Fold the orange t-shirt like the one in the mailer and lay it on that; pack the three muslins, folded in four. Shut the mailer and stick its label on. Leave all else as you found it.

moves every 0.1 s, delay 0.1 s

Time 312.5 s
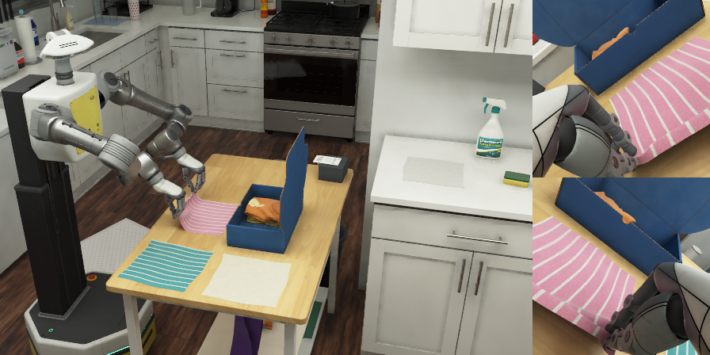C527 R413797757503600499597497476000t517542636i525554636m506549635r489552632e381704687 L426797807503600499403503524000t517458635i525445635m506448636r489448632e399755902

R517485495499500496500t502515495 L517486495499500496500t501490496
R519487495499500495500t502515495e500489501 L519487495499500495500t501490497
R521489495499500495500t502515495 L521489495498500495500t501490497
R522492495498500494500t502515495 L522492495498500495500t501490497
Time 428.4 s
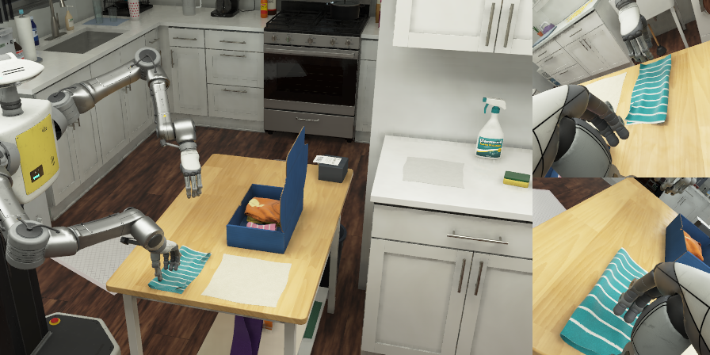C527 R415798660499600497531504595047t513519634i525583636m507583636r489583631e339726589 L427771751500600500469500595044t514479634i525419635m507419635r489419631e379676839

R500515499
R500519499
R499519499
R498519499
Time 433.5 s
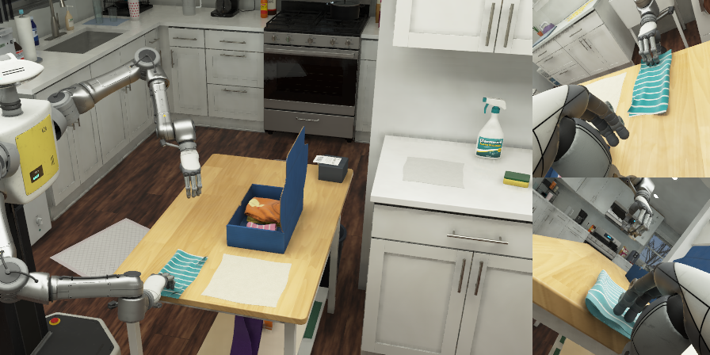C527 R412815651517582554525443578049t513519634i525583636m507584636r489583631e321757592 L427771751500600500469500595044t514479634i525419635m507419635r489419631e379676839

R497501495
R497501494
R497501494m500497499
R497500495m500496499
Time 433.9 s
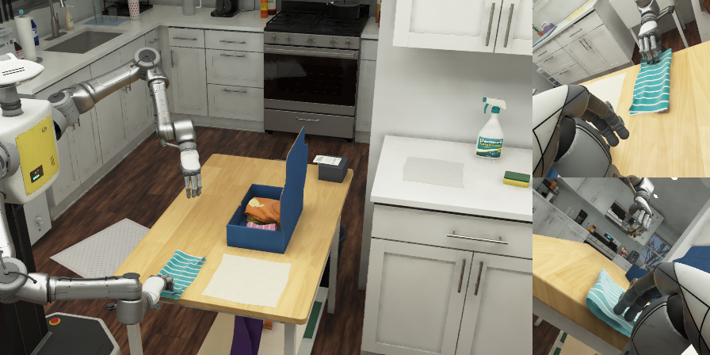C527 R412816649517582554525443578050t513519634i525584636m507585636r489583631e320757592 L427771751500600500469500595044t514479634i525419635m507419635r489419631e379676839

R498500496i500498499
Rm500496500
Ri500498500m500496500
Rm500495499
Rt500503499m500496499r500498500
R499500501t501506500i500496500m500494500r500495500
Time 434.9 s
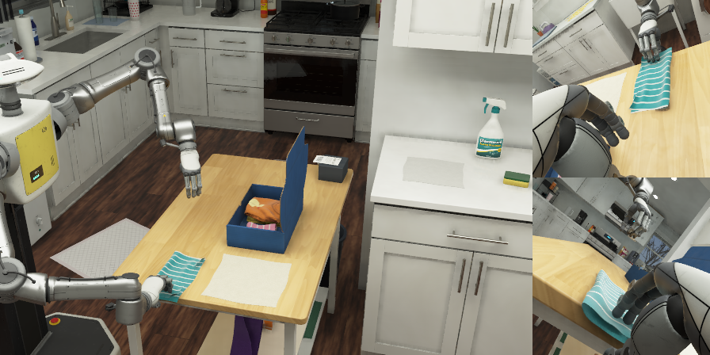C527 R412814649517582554525443578031t515529634i525576636m507578636r489573631e320756592 L427771751500600500469500595044t514479634i525419635m507419635r489419631e379676839

R499499502t500503499i499495499m500496499r500498500
R499499502t500499500m500499500r500498500
R500498502t500503500m500497500r500496500
Ri500498500m500495501
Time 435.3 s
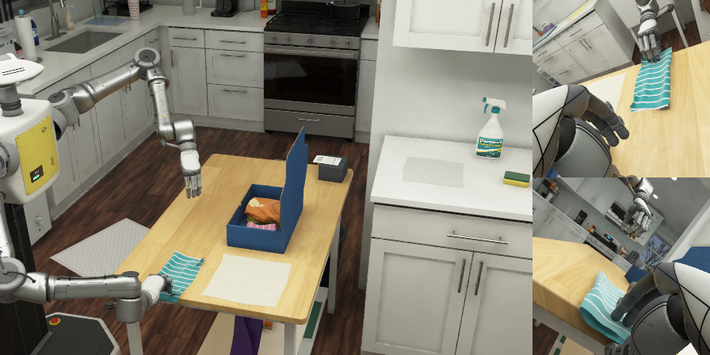C527 R412814650517583554526444579026t515532634i525573636m507576635r489568631e320756591 L427771751500600500469500595044t514479634i525419635m507419635r489419631e379676839

R500497502t501503500i500499500m500491500
Rt500501500i500498500m499500500r500501500
Rt500506499i500495499m500500499r500499500
Rt501510497i499492498m500499499
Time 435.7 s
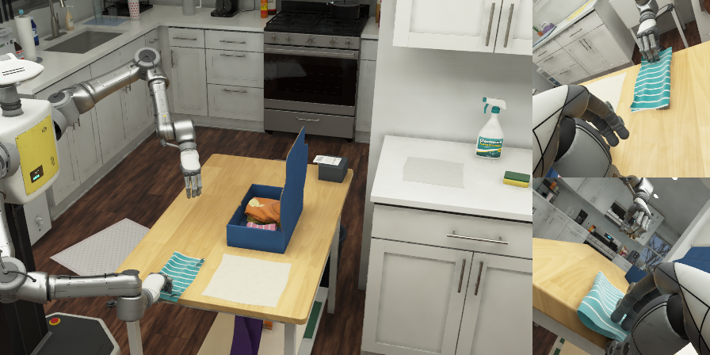C527 R412813650517583554525444579021t516534634i525570636m506572635r489567631e320756591 L427771751500600500469500595044t514479634i525419635m507419635r489419631e379676839

Rt501509497m500498499
Rt500505499
Rt499500500i500499500
R499499500t499499500
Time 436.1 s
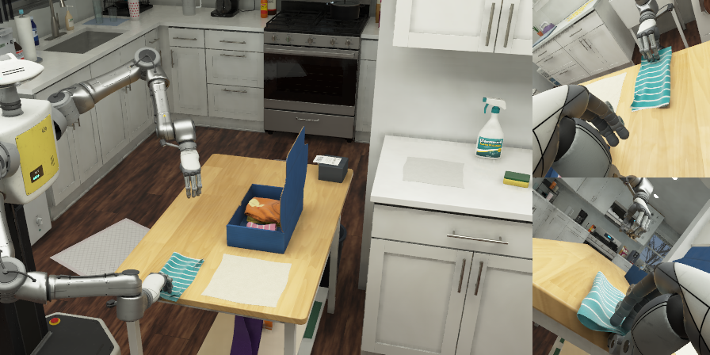C527 R412813650517583554525444579011t517541632i524566635m506570634r489565631e320756591 L427771751500600500469500595044t514479634i525419635m507419635r489419631e379676839

R499497501t499500500i500499500
R499496501t499501500
R499495500t499502500i500498500
R499495500t499501500i500499500r500499500
R499495501t499501500
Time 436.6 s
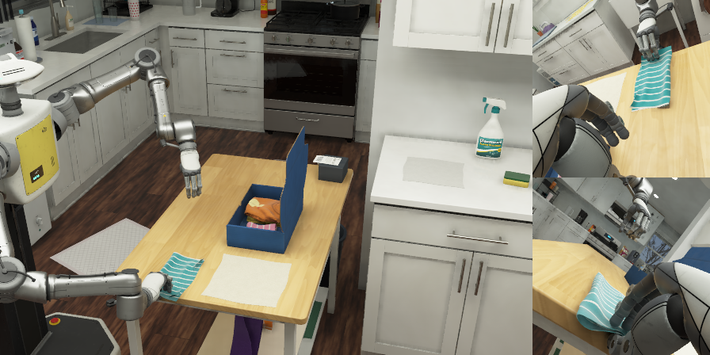C527 R412812650517583553525444579010t517541633i524564635m506570634r489565631e319755591 L427771751500600500469500595044t514479634i525419635m507419635r489419631e379676839

Rt499501500m500499501r500499500
Rt499501500
R499499500t500502500i500499500m500499500r500499500
Rt500504499i500497499m500498499r500499500
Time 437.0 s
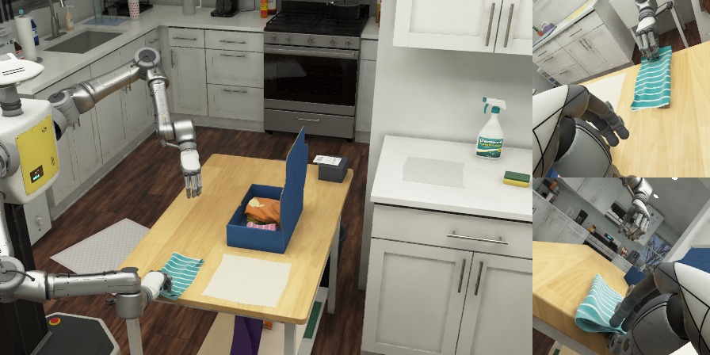C527 R412811650517583553525444579008t517542633i524564634m506569635r489564631e319755590 L427771751500600500469500595044t514479634i525419635m507419635r489419631e379676839

Rt500505498r500499500
Rt500504499m500498500r500499500
Rt499502499i500499500
Rt499501500
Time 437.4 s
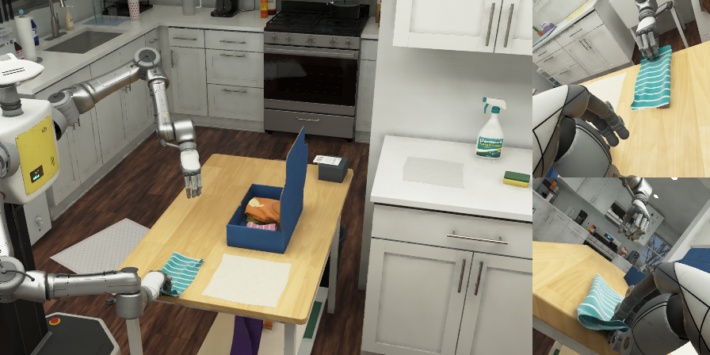C527 R412811650517583553525444579003t518546632i524562634m506567634r489563631e319755590 L427771751500600500469500595044t514479634i525419635m507419635r489419631e379676839

Rt499499500i500500501r500499500
Rt499500500i500499500
Rt499501500i500498500
Rt499503500m500499500
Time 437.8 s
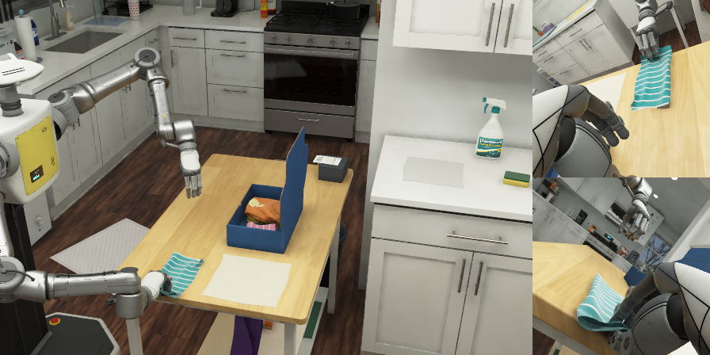C527 R412811650517583553525444579003t518545632i524561634m506567635r489562631e319755590 L427771751500600500469500595044t514479634i525419635m507419635r489419631e379676839

Rt499503500r500499500
Rt500503499i500497499m500498500
Rt500503499r500498500
Rt500503499
Rt500502499
Rt499501500i499498500
Rt499501500
R499498501t500503499i499497499
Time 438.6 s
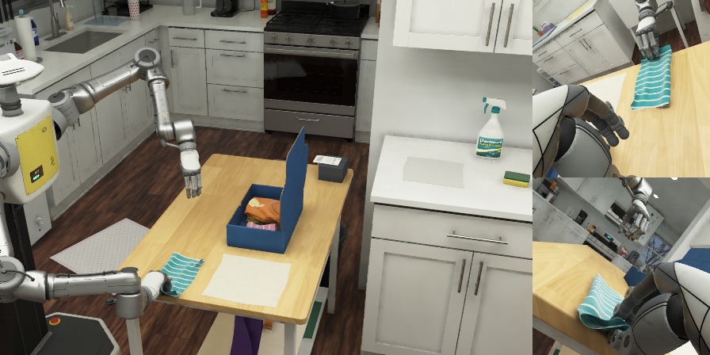C527 R412811650517583553525444579001t518546633i524561635m506565635r489560631e319755590 L427771751500600500469500595044t514479634i525419635m507419635r489419631e379676839

R499496500t500505499i500496499m500499500r500499500
R499495500t500504499
R499494500t500502499i500497499
Rt500504499i499496499m500499500r500499500
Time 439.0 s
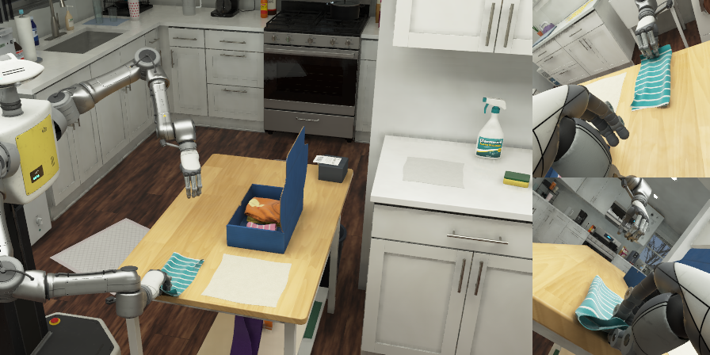C527 R412809650517583553526444579000t518546633i525560635m506564635r489559631e319754590 L427771751500600500469500595044t514479634i525419635m507419635r489419631e379676839

Rt500505498i499495498m500498499
Rt500505498
Rt500506498
R499498500t500505498
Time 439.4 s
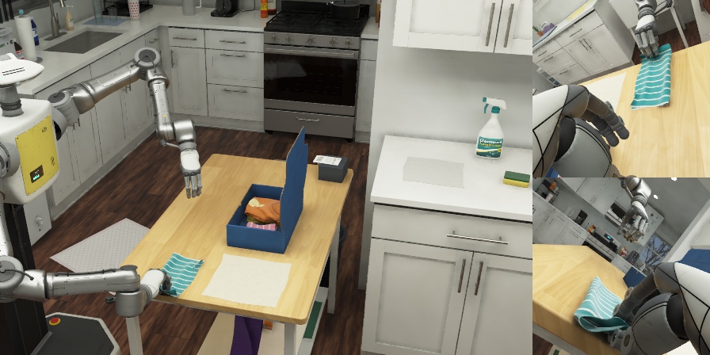C527 R412809650517583553525444579000t518546633i525560635m506563634r489558631e319754590 L427771751500600500469500595044t514479634i525419635m507419635r489419631e379676839

Rt500505498
R499499500t500505498
Rt500505498
Rt500505499
Rt500505499
R500498501499500500500t500505498e505495500
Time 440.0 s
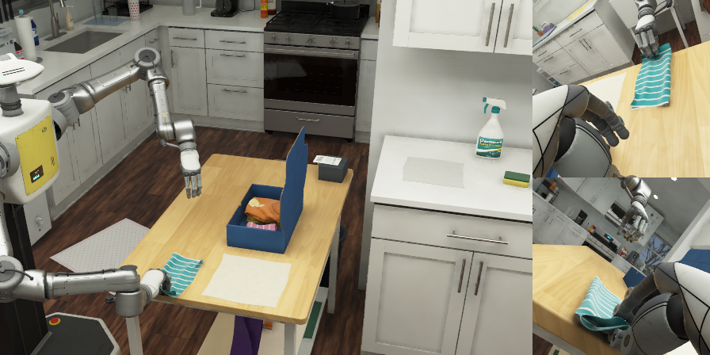C527 R412809650517583553525444579000t518546633i525561635m506562634r489558631e319754590 L427771751500600500469500595044t514479634i525419635m507419635r489419631e379676839

R500494503497500501500t500505498
R500488505494500502500t500505498
R501484508491500503500t500505498
R502481511489500503500t500505498
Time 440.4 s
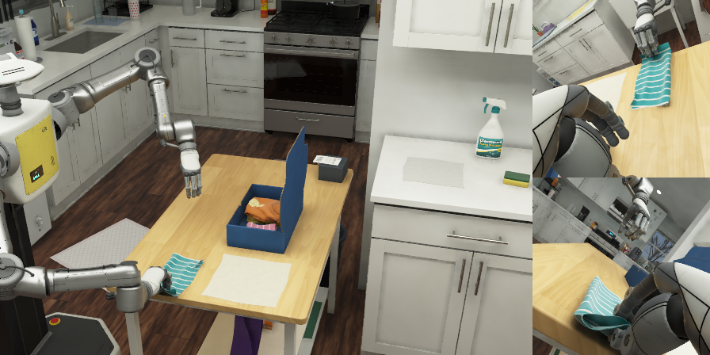C527 R412806651515586548527449582000t518546633i525561635m506562634r489558631e321747587 L427771750500600500469500595044t514479634i525419635m507419635r489419631e379676839

R503479514488500504500t500505498
R504478516488500504500t500505499
R505479519488500504500t500505499
R506481521487500504500t500505498e526468503
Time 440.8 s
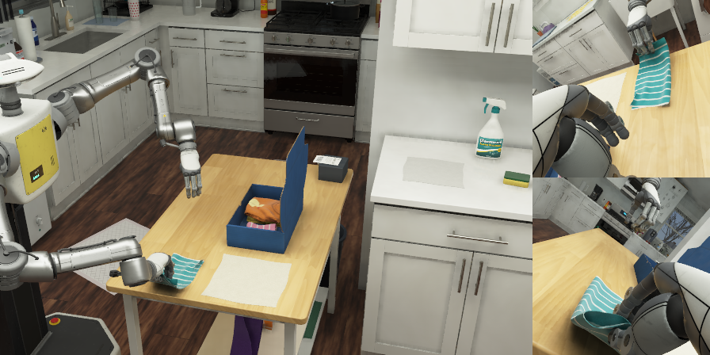C527 R414799656510594533529466589000t518546633i525561635m506562634r489558631e328735585 L427771751500600500469500595044t514479634i525419635m507419635r489419631e379676839

R507484523487500504500t500505498
R507487524487500503500t500505498
R507490525488500503500t500505498
R507492526488500503500t500505498
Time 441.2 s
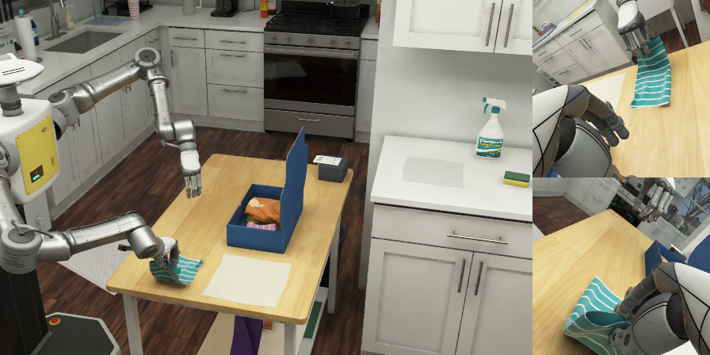C527 R417793665504599514530485594000t518546633i525561635m506562634r489558631e340725589 L427771751500600500469500595044t514479634i525419635m507419635r489419631e379676839

R507494526488500504500t500505498
R507497526488500504500t500505498
R507500524489500503500t500505498
R506502522490500502500t500505498
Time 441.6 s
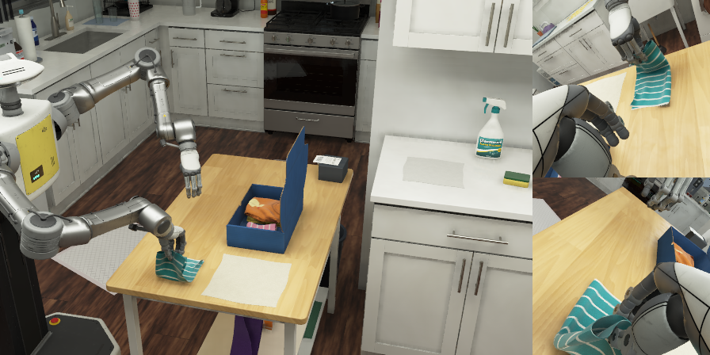C527 R420792675498600497531504595000t518546633i525561635m506562634r489558631e352721598 L427771751500600500469500595044t514479634i525419635m507419635r489419631e379676839

R504503517492500502500t500505498
R502502511495500501500t500505499e515496516
R500500505498500500500t500505499
R499499501t500505498
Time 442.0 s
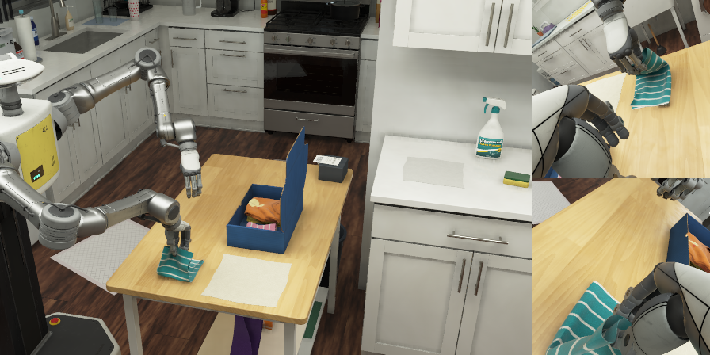C527 R422793681496599487531514594000t518546633i525561635m506562634r489558631e358719604 L427771751500600500469500595044t514479634i525419635m507419635r489419631e379676839

Rt500505498
Rt500505498
Rt500505498
Rt500505498
Rt500505498
Rt500505498
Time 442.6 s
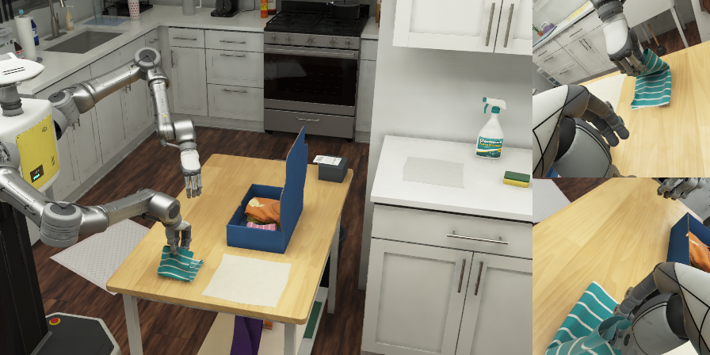C527 R422793682496599487531514594000t518546633i525561635m506562634r489558631e358719604 L427771751500600500469500595044t514479634i525419635m507419635r489419631e379676839

R499499501t500505498
R501500505499500500500t500505498
R502501509497500501500t500505498
R503502514495500502500t500505498
R504504517495500501500t500505499
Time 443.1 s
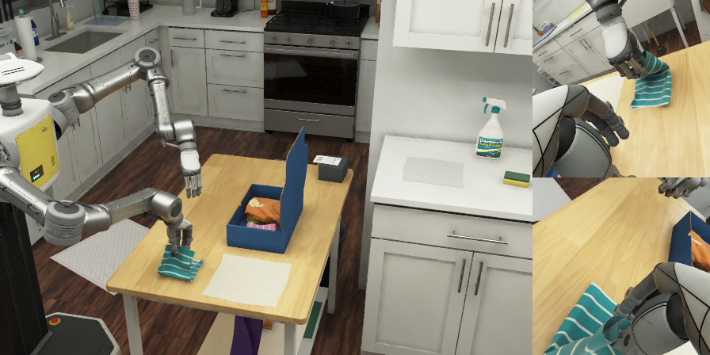C527 R423794685494598483530518594000t518546633i525561635m506562634r489558631e361719609 L427771751500600500469500595044t514479634i525419635m507419635r489419631e379676839

R505508518495500501500t500505499
R504512517496500501500t500505498
R504514515496500501500t500505498
R503516513497500501500t500505498
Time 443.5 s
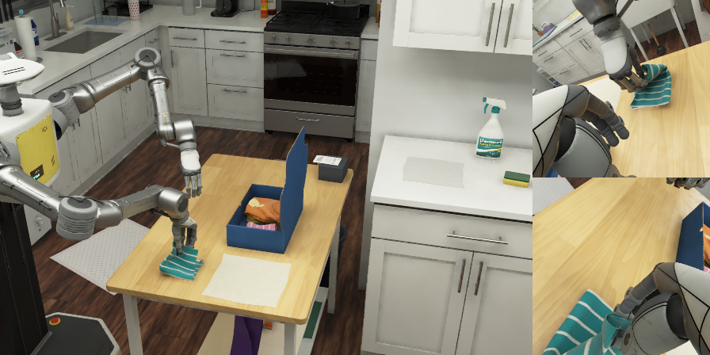C527 R426799692492597477530525592000t518546633i525561635m506562634r489558631e366722618 L427771751500600500469500595044t514479634i525419635m507419635r489419631e379676839

R502517511498500500500t500505498
R501516508t500505498
R501513505499500499500t500505498
R500509503499500500500t500505498
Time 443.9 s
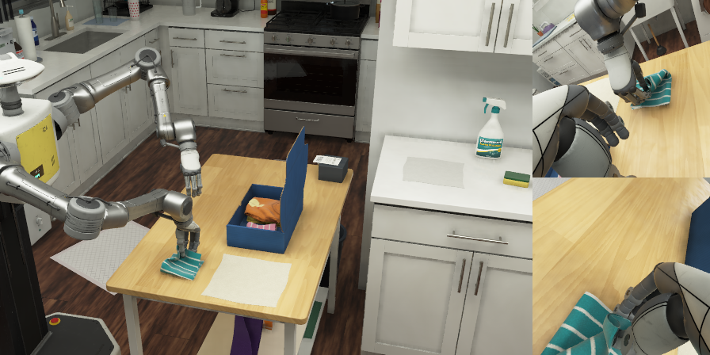C527 R427806696491596474530527592000t518546633i525561635m506562634r489558631e368726623 L427771751500600500469500595044t514479634i525419635m507419635r489419631e379676839

R499505501t500505498
Rt500505498
Rt500505498
Rt500505499
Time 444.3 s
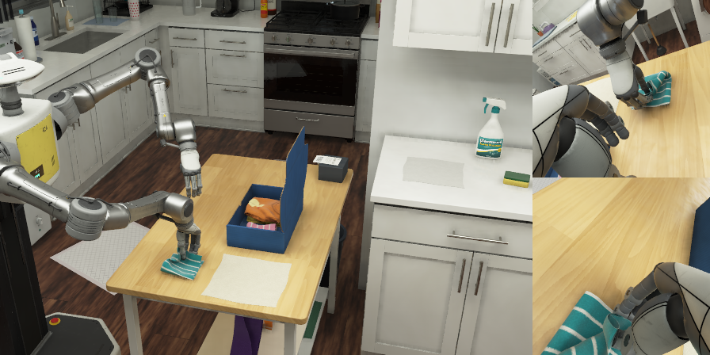C527 R427807696491596474530528591000t518546633i525561635m506562634r489558631e369727624 L427771751500600500469500595044t514479634i525419635m507419635r489419631e379676839

Rt500505499
Rt500505498
R499498499t500505498
R498498498t500505498
Rt500505498
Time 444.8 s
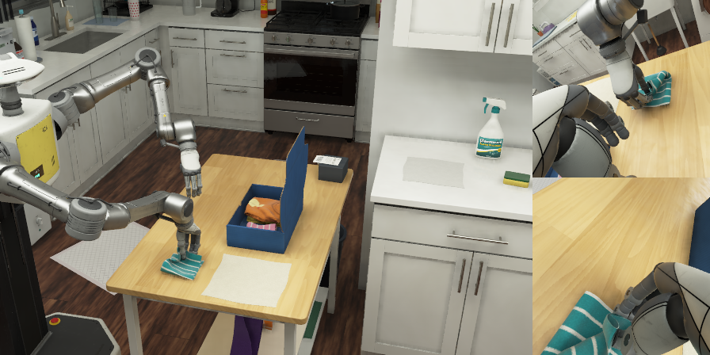C527 R427807696491596474530528591000t518546633i525561635m506562634r489558631e369726624 L427771751500600500469500595044t514479634i525419635m507419635r489419631e379676839

Rt500505498
Rt500505498
Rt500505498
Rt500505498
R499499500501500499500t500504499i499496499m500500501
R500499502505500498500t499497500i500502500m500504501r500506500
R500499504508500497500t497487501i500509500m500509501r500509500
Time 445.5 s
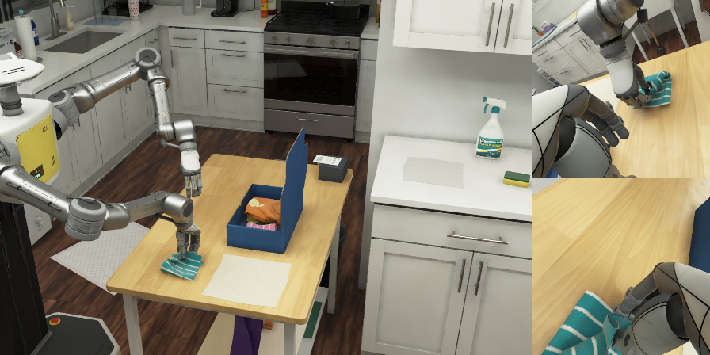C527 R427807697492597477530525592000t518546633i524561635m506563635r489560631e368727623 L427771751500600500469500595044t514479634i525419635m507419635r489419631e379676839

R500498504509500497500t497482502i500513501m500510501r500514500
R500498504509500497500t498486501
R501499504509500497500i500505500m500503500r500506500
R501499504509500497500e495507495
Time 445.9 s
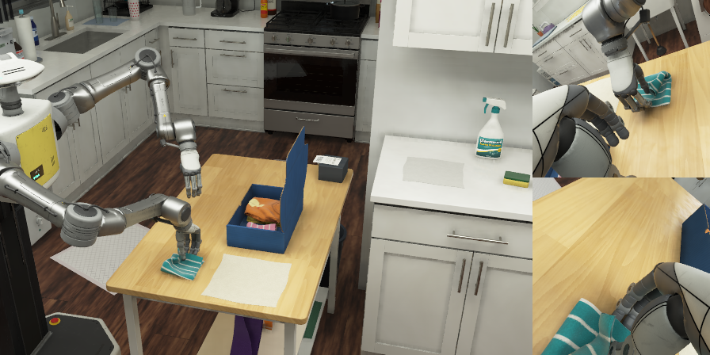C527 R428807699496599488531513594028t515529634i525573636m506573635r489573631e365731620 L427771751500600500469500595044t514479634i525419635m507419635r489419631e379676839

R500499504509500497500
R500499503508500497500
hold
hold
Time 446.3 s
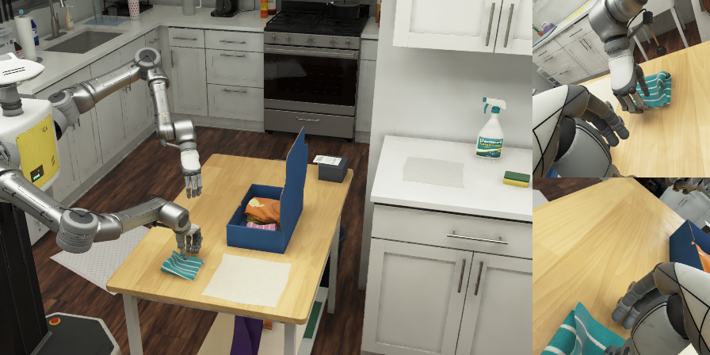C527 R429807701500600500531500595029t515528634i525574635m506573635r489574631e363733617 L427771751500600500469500595044t514479634i525419635m507419635r489419631e379676839

hold
R499491501
R499484502
R499480502
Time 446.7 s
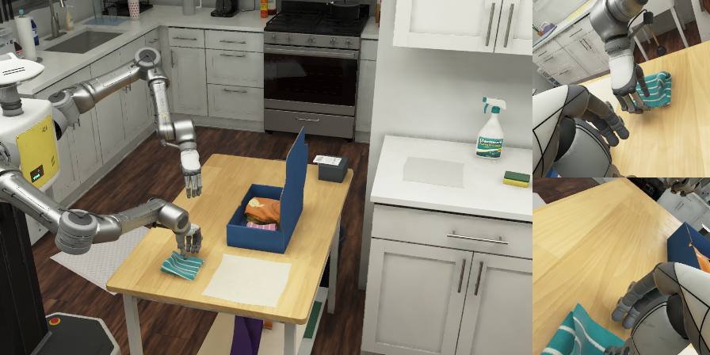C527 R429805702500600500531500595029t515528634i525574635m506573635r489574631e363732617 L427771751500600500469500595044t514479634i525419635m507419635r489419631e379676839

R499481501
R499480501
R500482502
R500488501
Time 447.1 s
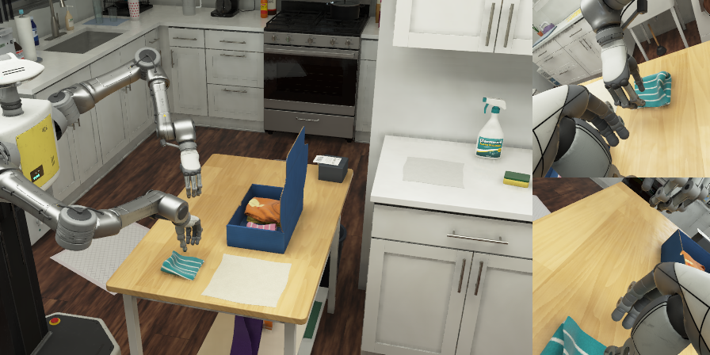C527 R429797702500600500531500595029t515528634i525574635m506573635r489574631e364728616 L427771751500600500469500595044t514479634i525419635m507419635r489419631e379676839

R499495500
hold
hold
R497494494501502500500 L499499494500502500500
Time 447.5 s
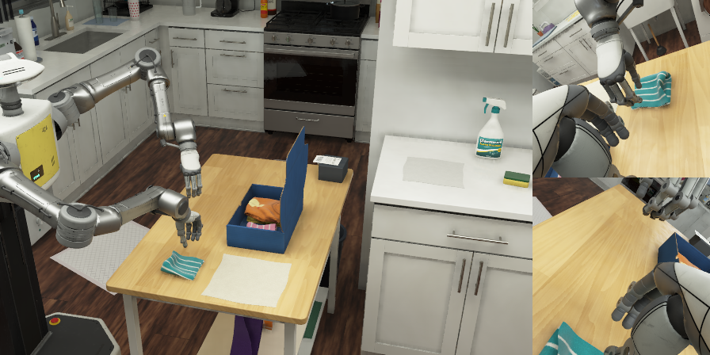C527 R429795703500600500531500595029t515528634i525574635m506573635r489574631e364727616 L427771751500600500469500595044t514479634i525419635m507419635r489419631e379676839

R496489488501504500500 L500500489500504500500e510497486
R495483480500506500500 L501501483500506500500
R494479475500507500500e490485480 L501501478501508500500
R493476471500508500500 L501502475501509500500
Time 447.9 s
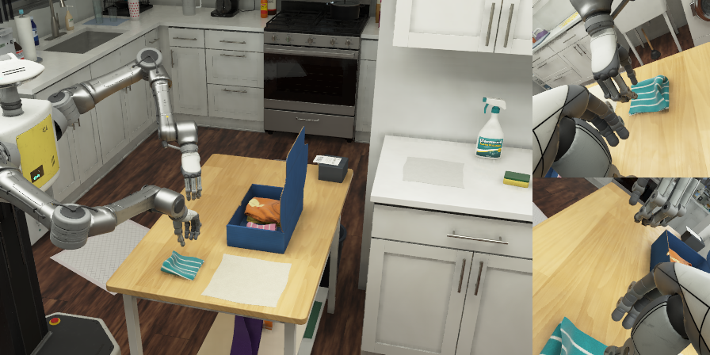C527 R428789695500600500539500592029t515528634i525574635m506573635r489574631e360723609 L428772745500600500477500597044t514479634i525419635m507419635r489419631e384676833

R492476469500509500500 L501503473500509499500
R492477468500509500500 L501504472500509499500
R492478468500509500500 L500504471500510500500
R492481467500509501500 L498505470500510500500e517513475
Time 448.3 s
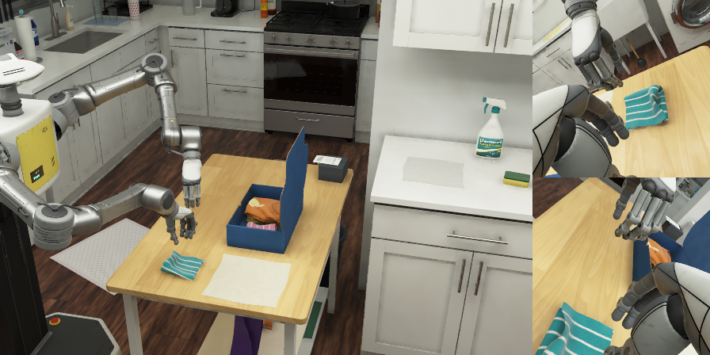C527 R425779682501600500551499586029t515528634i525574635m506573635r489574631e352717597 L429774733500600500491500600044t514479634i525419635m507419635r489419631e391680825

R492484467500509501500 L498505470499509500500e516514475
R492486466500509501500 L497506470499509500500e515516475
R491488466500508500500 L497507471500509500500
R491490465500507500500 L497507470499509499500
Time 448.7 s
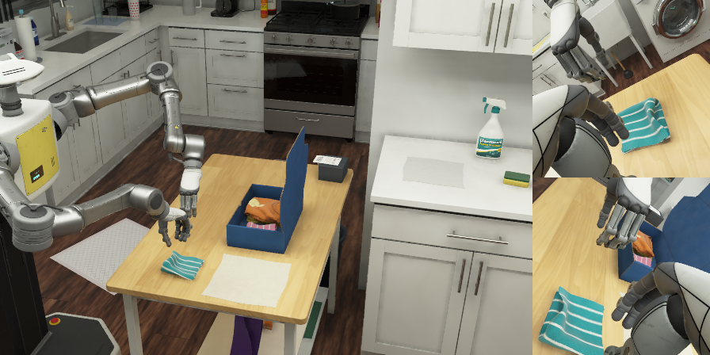C527 R422773668500600500561500579029t515528634i525574635m506573635r489574631e342712588 L428777720499600500505500600044t514479634i525419635m507419635r489419631e397685814

R490490465500506500500 L496508469499508500500
R490490465499506501500 L495509468499508500500
R490492465499506501500e479487487 L495511468499508500500e511519469
R490492464500506500500e477488487 L495512468499508500500
